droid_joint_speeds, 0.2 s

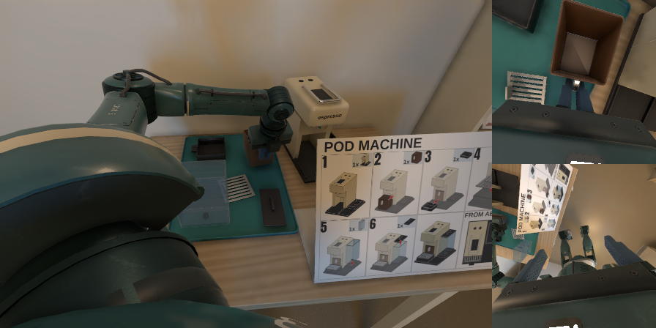R joints 152 3 -123 49 -27 115 -139, 412 -64 552, 0 0 -100, 0 -100 0, 110. L joints 74 69 -84 97 65 -83 97, 472 448 70, 13 28 -95, 91 -40 0, 9. Torso joints 353. Base. Head 50 41. Camera 83 65 509, 48 58 -66, 77 -64 0

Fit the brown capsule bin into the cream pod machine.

[0.00, 0.00, 0.00, 0.00, 0.00, 0.00, 0.00, 0.00, 0.11, 0.03, 0.09, 0.05, 0.07, -0.18, -0.06, 1.00, 0.000, 0.000, 0.000, 0.00, 0.00, 0.00]
